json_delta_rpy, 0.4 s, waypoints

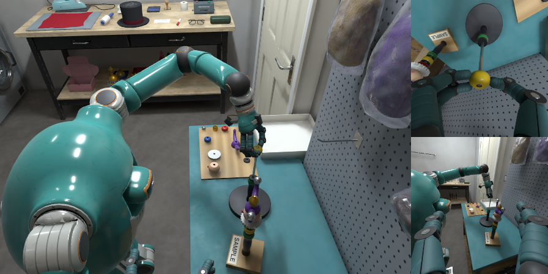R 266 -306 411, 32 95 -7, 94 -31 13, 126, tips 0 -75 146, 12 74 147, -12 74 147. L 525 110 280, 30 -27 -92, 58 81 -5, 27, tips 0 24 130, 12 -21 131, -12 -19 131. Base. Camera 323 -564 934, 4 76 -65, 100 -6 -1

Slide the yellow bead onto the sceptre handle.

{"right": {"position": {"x": 0.1, "y": 0.0, "z": 0.0}}, "left": {"position": {"x": -0.2, "y": -1.5, "z": -72.7}, "rotation": {"roll": 0.0, "pitch": 0.1, "yaw": 0.0}, "grip": 0.09, "thumb": {"thumb_x": 0.0, "thumb_y": -3.3, "thumb_z": -1.0}, "index": {"index_x": 0.0, "index_y": 4.8, "index_z": -1.9}, "middle": {"middle_x": 0.0, "middle_y": 1.9, "middle_z": -0.6}}, "base": {"forward": 0.2, "left": -0.1, "turn_left": 0.0}}
